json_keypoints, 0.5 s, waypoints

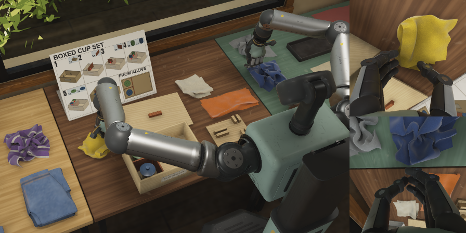R 648 -250 106, 14 0 -99, -99 -1 -14, 0, tips 0 -7 145, 23 3 146, 0 7 148, -23 2 146. L 528 495 49, -2 -1 -100, 86 51 -2, 40, tips 0 30 145, 23 -28 147, 0 -28 147, -23 -28 147. Base. Camera -522 772 1554, 55 -30 -78, -42 -91 5
{"right": {"points": [631.8, -249.9, 224.6, 658.2, -249.5, 107.1, 638.4, -249.7, 104.4], "thumb": [0.0, -7.0, 145.0], "index": [23.0, 3.1, 146.4], "middle": [0.0, 7.4, 147.8], "ring": [-23.0, 2.4, 146.2]}, "left": {"points": [530.7, 496.3, 169.1, 554.4, 509.9, 48.5, 502.6, 479.5, 49.8], "thumb": [0.0, 29.8, 144.9], "index": [23.0, -28.2, 147.0], "middle": [0.0, -27.9, 146.6], "ring": [-23.0, -28.0, 147.0]}, "base": [0.0, 0.0, 0.000]}

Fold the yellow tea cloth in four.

{"right": {"points": [631.6, -250.0, 224.7, 658.1, -249.4, 107.2, 638.3, -249.6, 104.5], "thumb": [0.0, -4.1, 144.0], "index": [23.0, 3.2, 146.3], "middle": [0.0, 3.8, 146.8], "ring": [-23.0, 2.3, 146.2]}, "left": {"points": [531.4, 496.3, 145.5, 555.1, 508.8, 24.7, 503.2, 478.4, 26.3], "thumb": [0.0, 30.0, 144.8], "index": [23.0, -28.3, 146.9], "middle": [0.0, -27.8, 146.5], "ring": [-23.0, -28.1, 146.9]}}
